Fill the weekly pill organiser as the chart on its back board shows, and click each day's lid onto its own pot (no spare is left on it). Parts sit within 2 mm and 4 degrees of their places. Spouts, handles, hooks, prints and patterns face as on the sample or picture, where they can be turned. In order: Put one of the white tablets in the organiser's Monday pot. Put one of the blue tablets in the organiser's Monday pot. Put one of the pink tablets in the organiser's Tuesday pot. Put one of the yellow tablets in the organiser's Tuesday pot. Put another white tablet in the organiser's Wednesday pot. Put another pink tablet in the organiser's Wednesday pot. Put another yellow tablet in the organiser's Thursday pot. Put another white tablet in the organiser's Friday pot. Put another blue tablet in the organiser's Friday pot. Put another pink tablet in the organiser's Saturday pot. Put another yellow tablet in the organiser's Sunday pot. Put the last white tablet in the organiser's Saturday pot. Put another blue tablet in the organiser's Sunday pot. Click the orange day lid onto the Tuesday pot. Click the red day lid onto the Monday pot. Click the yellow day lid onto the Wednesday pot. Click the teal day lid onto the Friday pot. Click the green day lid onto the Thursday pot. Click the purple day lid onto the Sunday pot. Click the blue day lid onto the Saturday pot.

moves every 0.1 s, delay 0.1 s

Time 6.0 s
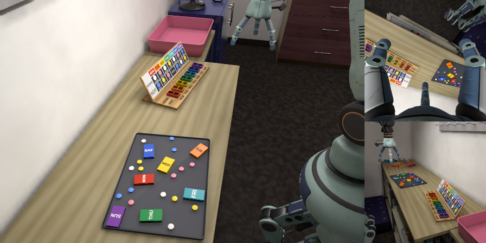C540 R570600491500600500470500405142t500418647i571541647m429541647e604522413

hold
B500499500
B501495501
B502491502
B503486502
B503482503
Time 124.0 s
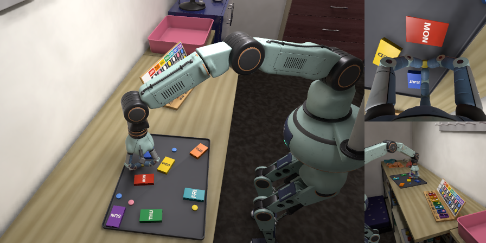C540 R468677407500600500405500530012t500485632i511507632m488507632e545582430

R520484540
R523486545
R524488548500500500500
R525489549m502498499
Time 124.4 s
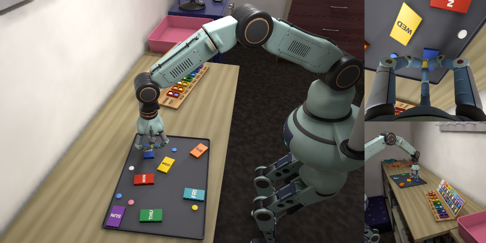C540 R476671423500600500405500530012t500485632i511507632m488507632e550565439

R525491549
R524493549i498498498
R523494548
R523494549i498499499
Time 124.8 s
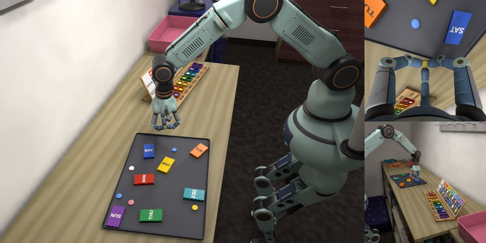C540 R487666445499600500405499530012t500485632i511507632m488507632e558552450

R523495549m501498499
R523496550
R523497550
R523497551
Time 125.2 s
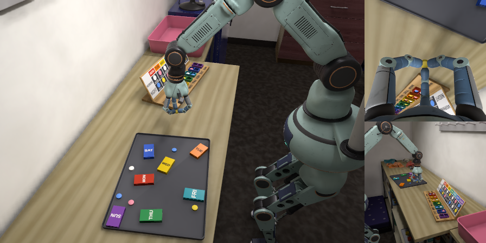C540 R497664467499600500405500530012t500485632i511507632m488506632e564545460

R522498549
R522498550
R522499550
R521499550
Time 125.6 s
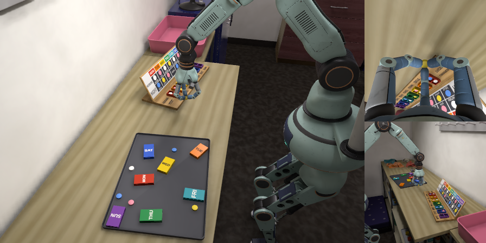C540 R508663489500600499405500530012t500485632i511507632m487506632e569542470

R520499551i499498499
R521500552m502499499
R520501551
R519501551
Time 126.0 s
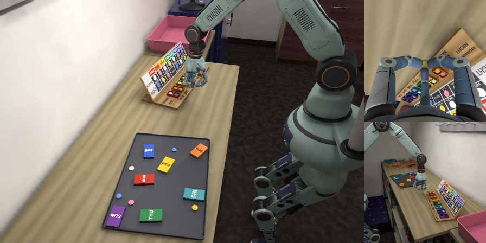C540 R517663512500600499405500530012t500485632i512506632m487506632e573542480

R519502551i498499498m502499498
R518503552i497499498m503499498
R516504552
R515504552i497498498m503498498
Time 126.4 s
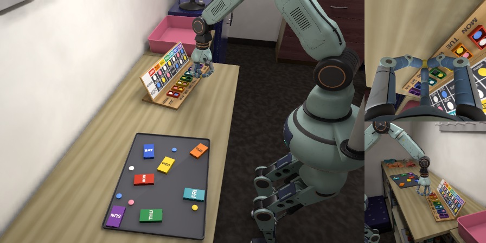C540 R526664534500600499405500530012t500485632i512506632m487506632e576545491

R514505552
R512507553i498499499m502499499
R508508553
R505510552
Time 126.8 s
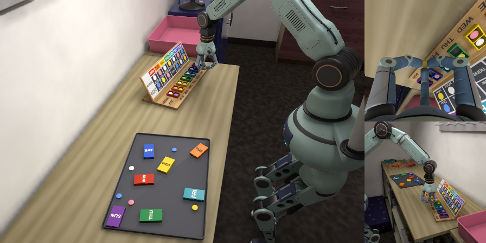C540 R532666558500600499405500530012t500485632i512506632m487506632e578553504

R500512547
R495512540m503498498
R490511528i497498498
R488510518
